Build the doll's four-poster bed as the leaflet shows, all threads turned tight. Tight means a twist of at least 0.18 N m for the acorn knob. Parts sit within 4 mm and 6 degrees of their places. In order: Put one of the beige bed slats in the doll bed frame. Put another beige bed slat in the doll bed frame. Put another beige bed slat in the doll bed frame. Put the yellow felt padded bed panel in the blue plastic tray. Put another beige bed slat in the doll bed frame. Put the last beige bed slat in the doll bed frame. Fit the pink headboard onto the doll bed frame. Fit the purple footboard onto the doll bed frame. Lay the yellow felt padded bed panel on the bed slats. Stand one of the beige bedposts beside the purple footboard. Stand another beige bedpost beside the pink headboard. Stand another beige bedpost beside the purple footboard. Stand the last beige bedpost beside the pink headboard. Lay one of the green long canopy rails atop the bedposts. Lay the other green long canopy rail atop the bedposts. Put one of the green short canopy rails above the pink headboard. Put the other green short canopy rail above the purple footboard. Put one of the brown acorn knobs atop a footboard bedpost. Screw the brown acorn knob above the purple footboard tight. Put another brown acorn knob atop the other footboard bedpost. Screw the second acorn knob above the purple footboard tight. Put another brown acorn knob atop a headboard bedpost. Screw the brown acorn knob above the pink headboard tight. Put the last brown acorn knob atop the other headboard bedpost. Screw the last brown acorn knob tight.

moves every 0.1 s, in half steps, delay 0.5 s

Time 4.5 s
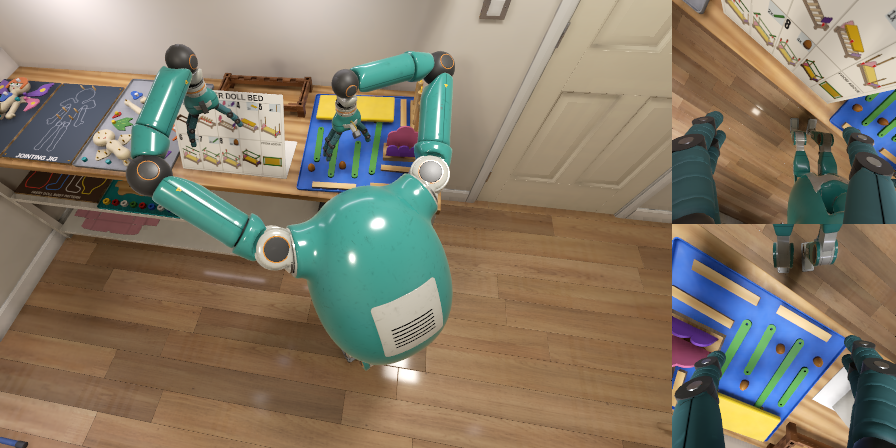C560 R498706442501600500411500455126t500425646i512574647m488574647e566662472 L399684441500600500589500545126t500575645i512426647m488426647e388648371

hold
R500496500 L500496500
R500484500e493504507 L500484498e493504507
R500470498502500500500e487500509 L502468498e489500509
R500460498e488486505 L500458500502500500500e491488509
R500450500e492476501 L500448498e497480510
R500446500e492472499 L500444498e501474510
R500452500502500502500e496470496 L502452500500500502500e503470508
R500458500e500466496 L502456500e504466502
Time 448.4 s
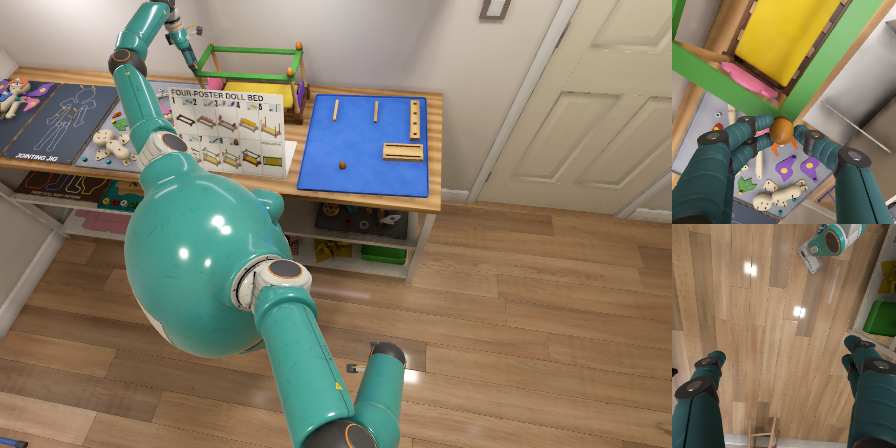C560 R517741277500600500497500600126t500425646i512574647m488574647e495621239 L356691538500600500538500408021t500519645i512480646m488482646e348643464

L618508484500462500500
L623512480500458500500
L624516475500458500500
L622518470500458500500
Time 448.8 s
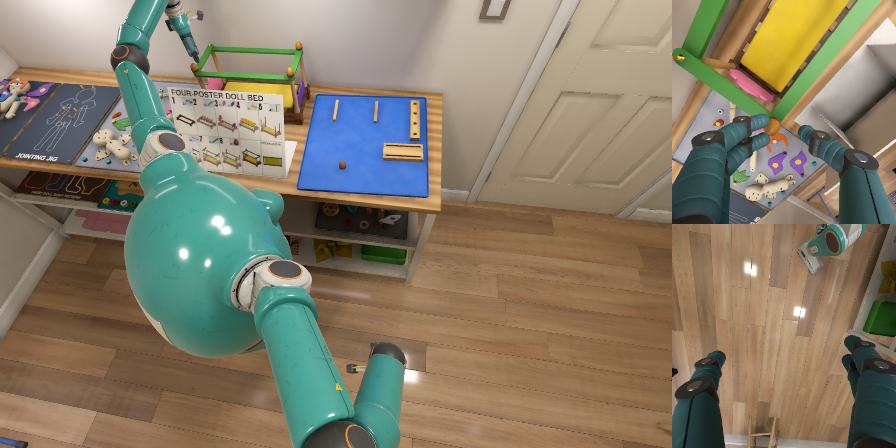C560 R517741277500600500497500600126t500425646i512574647m488574647e495621239 L367682537500600500550500413032t500525645i512476646m488476646e352641466

L619518465499456498500
L619518458499456498500
L617520452499458498500
L615522451498458501500
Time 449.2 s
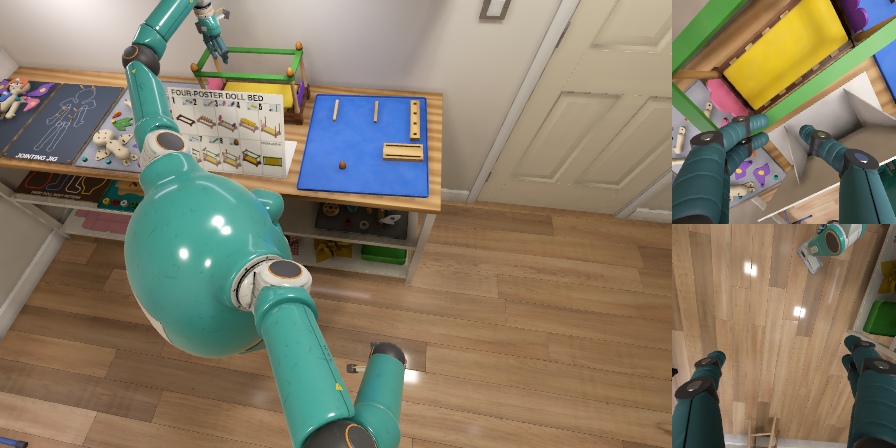C560 R517741277500600500497500600126t500425646i512574647m488574647e495621239 L393684533499600500573501432033t500526646i512475646m488476647e359645469

L610530448498456501500
L606538443499456498500
L599548439499458498500
L594554437499460498500
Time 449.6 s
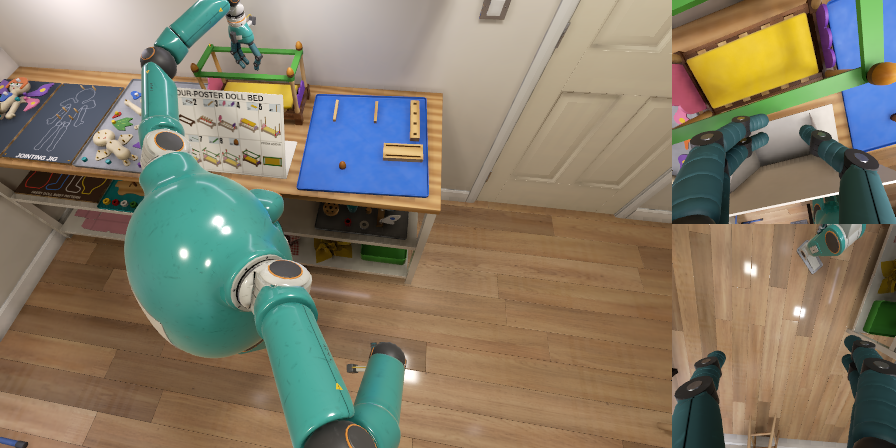C560 R517741277500600500497500600126t500425646i512574647m488574647e495621239 L420689524500600501591500458033t500526646i512475646m488475647e368649473

L591558435500462500500
L590560431500462500500
L587560428499462498500
L584560425498462499500
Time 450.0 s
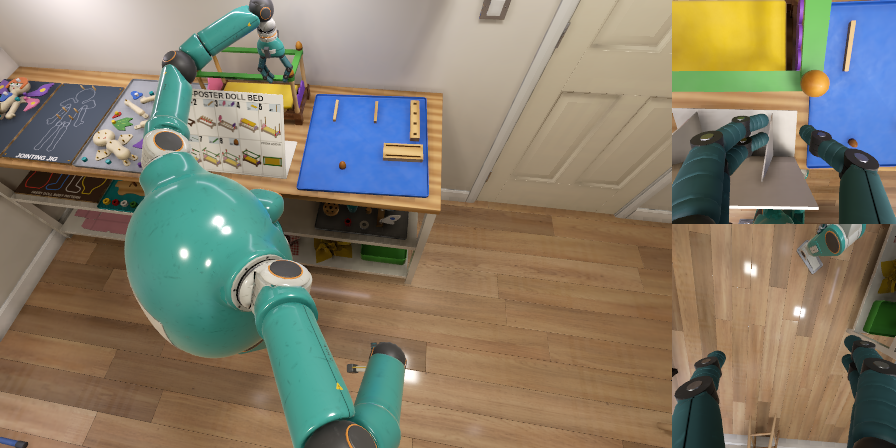C560 R517741277500600500497500600126t500425646i512574647m488574647e495621239 L443697512499600500599501488033t500526646i512475646m488475647e380655475

L579558422498462499500
L576558419500462500500
L575558415500462500500
L575558415500464500500
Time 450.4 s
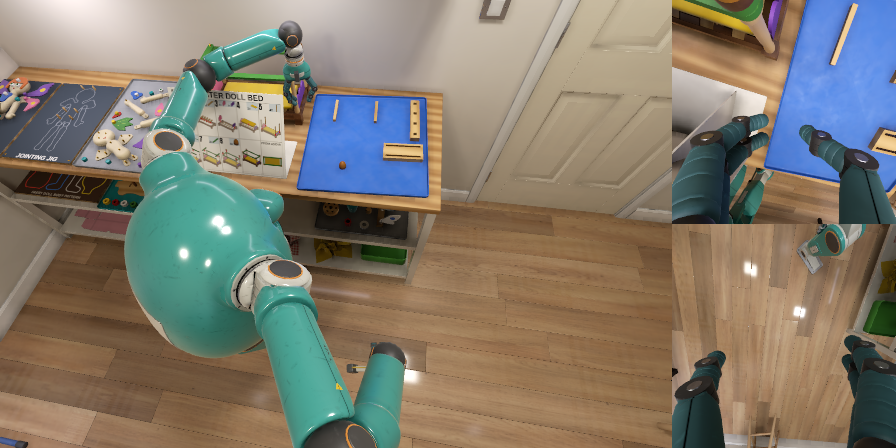C560 R517741277500600500497500600126t500425646i512574647m488574647e495621239 L463710497499600500599500517033t500526646i512475646m488475647e392663475

L570564419499466498500
L562570427499468498500
L540566451498478501500
L520556475500490500500
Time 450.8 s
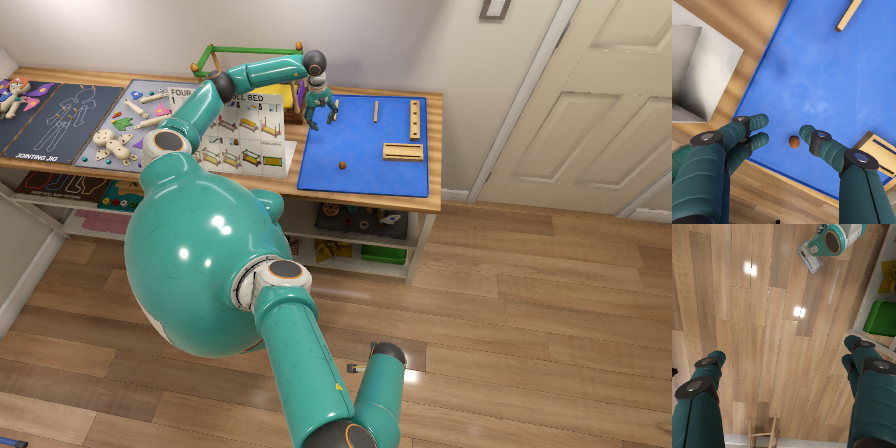C560 R517741277500600500497500600126t500425646i512574647m488574647e495621239 L480723479499600500590501543033t500526646i512475646m488475647e406671472

L508534491499496498500
hold
L501500502500500500500
hold
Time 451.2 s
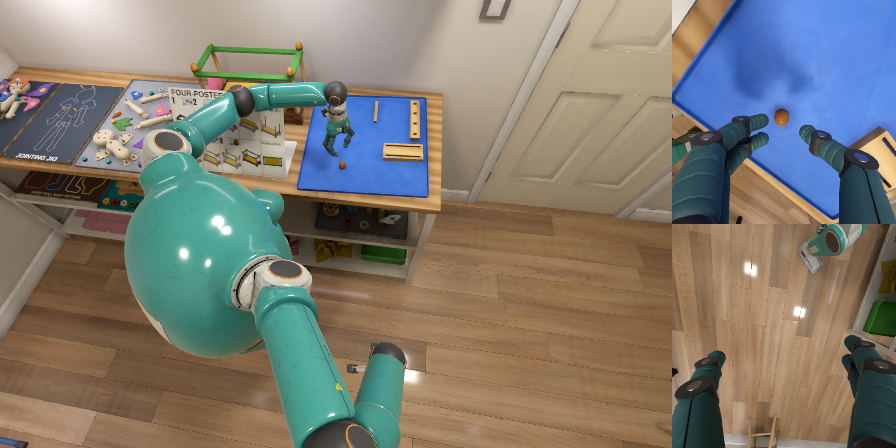C560 R517741277500600500497500600126t500425646i512574647m488574647e495621239 L492737464499600499579501562033t500526646i512475646m488475647e418680465

hold
L496520501
L494542502
L496550499
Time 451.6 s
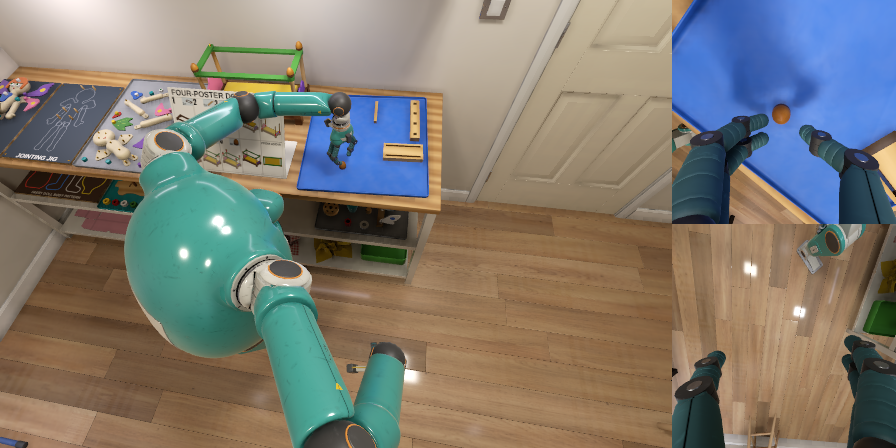C560 R517741277500600500497500600126t500425646i512574647m488574647e495621239 L494741463500600499577500563033t500526646i512475646m488475647e419682464

L498540501
L498524501
hold
L500500500
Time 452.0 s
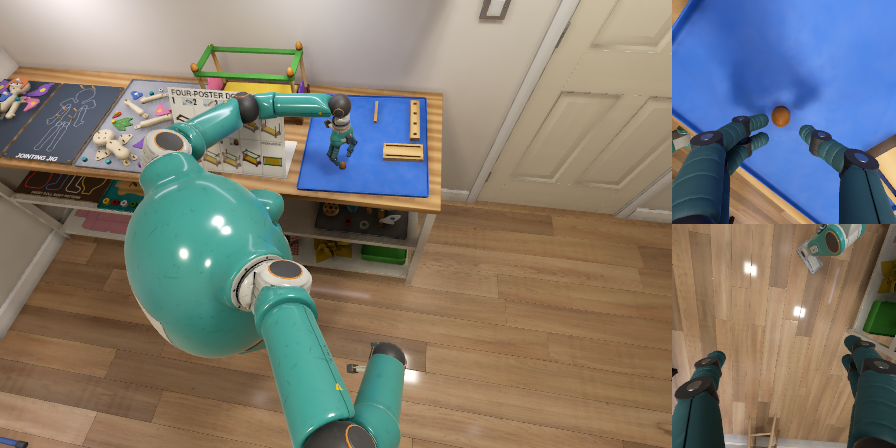C560 R517741277500600500497500600126t500425646i512574647m488574647e495621239 L493747463500600499578501563033t500526646i512475646m488475647e419684464

hold
Lt500496500i500504500m500504500
Lt500495500m500505500
Lt500495500i500504500m500505500
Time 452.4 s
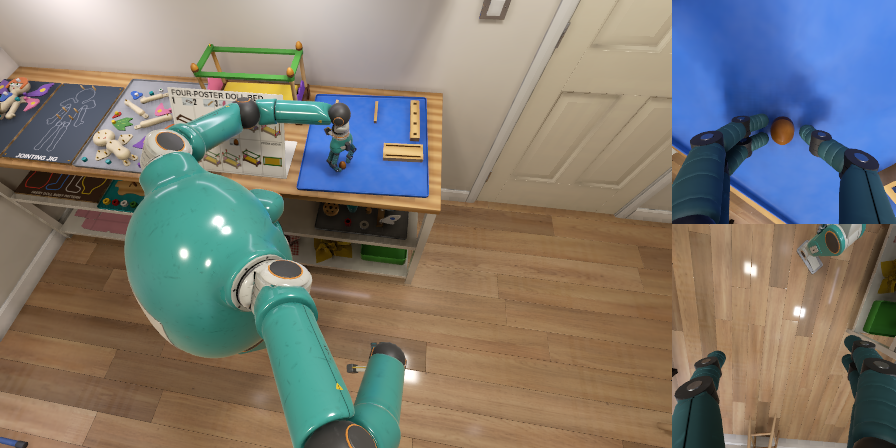C560 R517741277500600500497500600126t500425646i512574647m488574647e495621239 L492752463500600499578501563033t500526646i512475646m488475647e418687463

Lt500495500i500504500m500505500
Lt500495500i500504500m500505500
Lt500495500i500504500m500505500
Lt500500499i500504501m500500499
Lt500498499i500501500m500502499
Lt500490496i500506498m500508497
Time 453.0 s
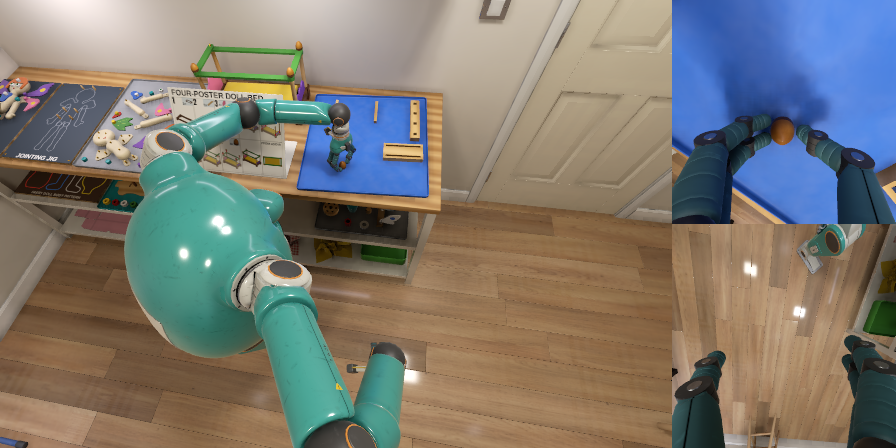C560 R517741277500600500497500600126t500425646i512574647m488574647e495621239 L492752463500600499578501563025t500521646i512479646m488480647e418687463

Lt500482493i500511495m500514495
Lm500513496
Lt500485494
hold
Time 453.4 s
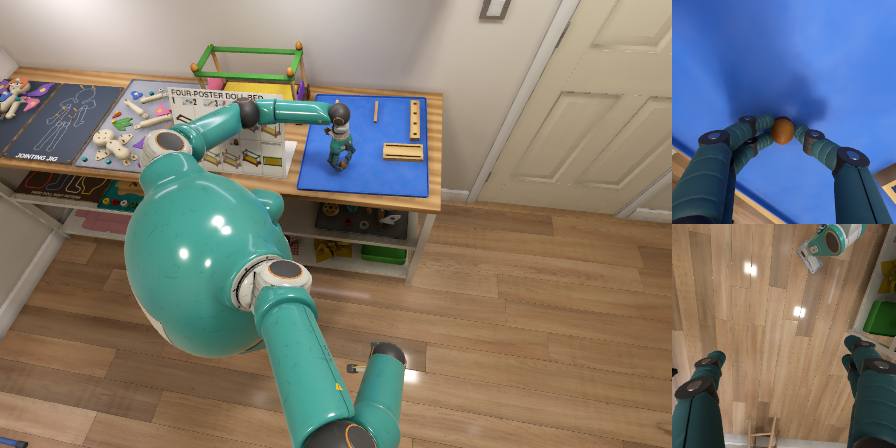C560 R517741277500600500497500600126t500425646i512574647m488574647e495621239 L492751463500600499578500563021t500520646i512482647m488481647e418686463

hold
hold
hold
hold
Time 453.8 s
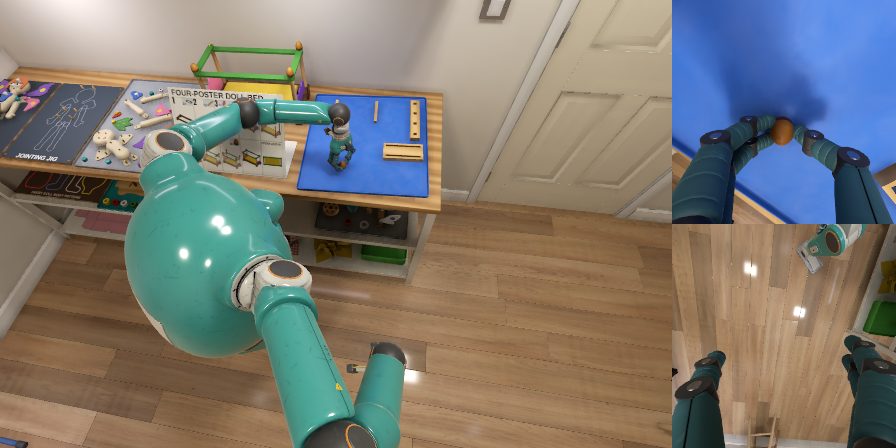C560 R517741277500600500497500600126t500425646i512574647m488574647e495621239 L492752463500600500578500563017t500517645i512483646m488482646e418687463

L492476509500494500500
L483450522500486500500
L468430545500472500500
L454426564500458500500
L445424575500452500500
L442426578498450501500
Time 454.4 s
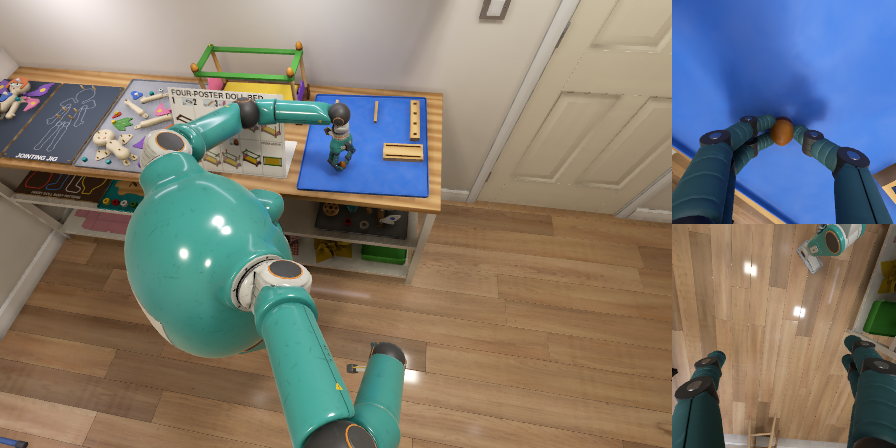C560 R517741277500600500497500600126t500425646i512574647m488574647e495621239 L492750464500600499576501564017t500517645i512483646m488482647e418686463

L439424577499448502500
L438424573501448502500
L435422569500448500500
L432420564500448500500
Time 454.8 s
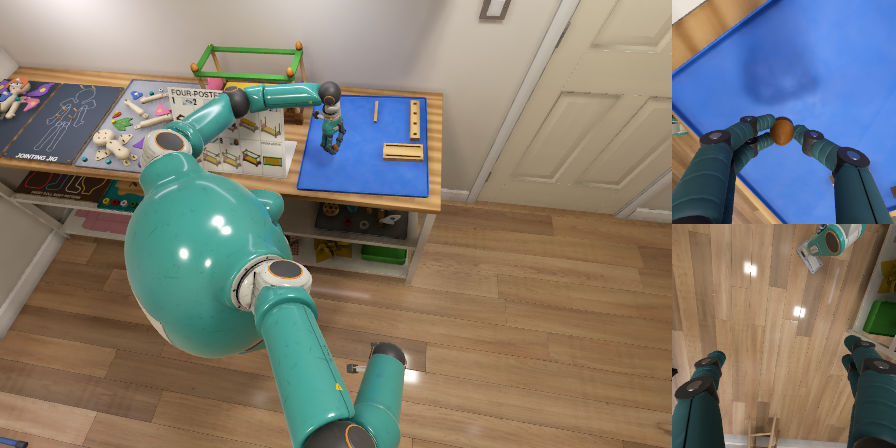C560 R517741277500600500497500600126t500425646i512574647m488574647e495621239 L483734476500600500556500583017t500517645i512483646m488482647e408678469

L428420561501448502500
L425424558499446502500e450448507
L416432554498442501500e441448505
L407444551500438500500
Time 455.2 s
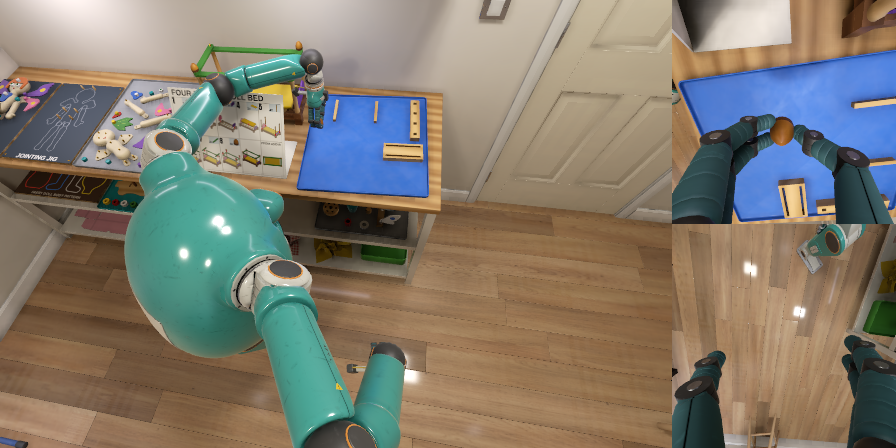C560 R517741277500600500497500600126t500425646i512574647m488574647e495621239 L467715494500600500515500599017t500517645i512483646m488482647e398669474

L397462547500434500500
L390476543501432502500
L384484539499430502500
L383488533498430501500
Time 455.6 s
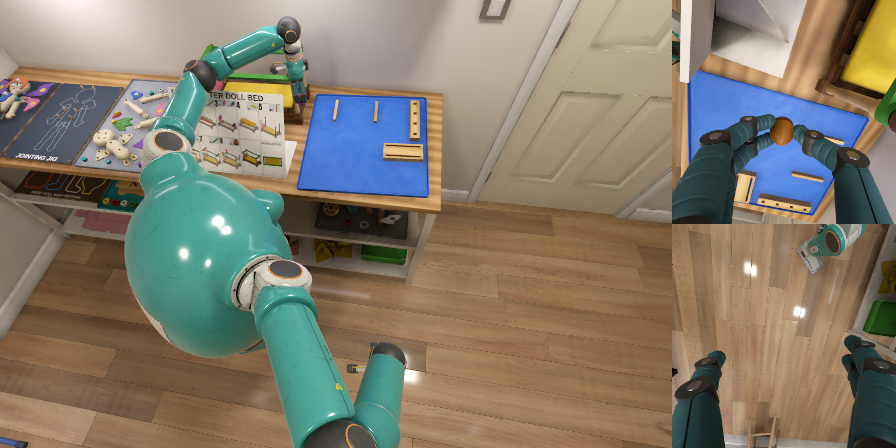C560 R517741277500600500497500600126t500425646i512574647m488574647e495621239 L452701505500600499478501598017t500517645i512483646m488482647e386658475

L382488525500432500500
L380488517501434502500
L379488509501436502500
L382488504498438501500
